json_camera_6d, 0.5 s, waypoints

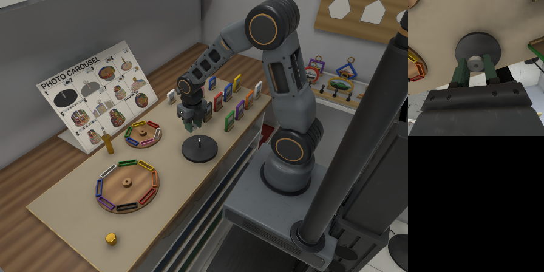R -41 -40 1001, 0 72 69, 76 -45 47, 30. Base. Camera 770, -1 -72 -69
{"arm": {"position": [-0.041, -0.040, 1.001], "rotation": [-0.649, -0.529, 0.547, 0.761, -0.449, 0.468], "gripper": 0.030}, "base": [0.000, 0.000, 0.000]}

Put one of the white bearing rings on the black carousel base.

{"arm": {"position": [-0.012, -0.006, 0.988], "rotation": [-0.651, -0.522, 0.551, 0.759, -0.451, 0.469], "gripper": 0.021}, "base": [0.000, 0.000, 0.000]}
